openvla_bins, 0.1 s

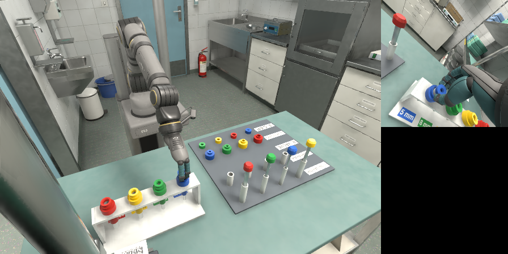R -22 127 581, 3 81 58, 28 55 -79, 21, tips 13 21 104, 18 55 106, 3 54 105. Base. Camera 595, -3 -82 -58

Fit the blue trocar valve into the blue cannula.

128 128 128 128 128 128 57 128 126 129 128 130 129 128 128 128 128 128 128
